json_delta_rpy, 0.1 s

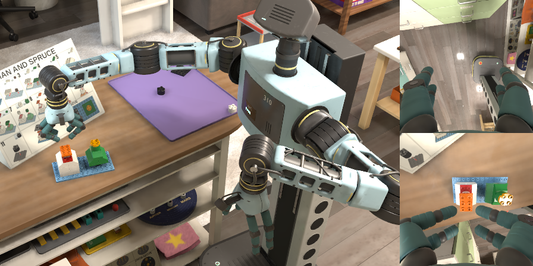R 609 -343 145, -1 0 -100, -99 14 1, 26, tips 18 -21 109, 19 21 109, -19 21 109, -19 -21 109. L 369 324 287, 0 0 -100, 0 -100 0, 112, tips 19 66 131, 19 -66 131, -19 -66 131, -19 66 131. Base. Camera 891 978 1231, -39 -67 -63, -88 48 3

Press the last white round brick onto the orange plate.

{}
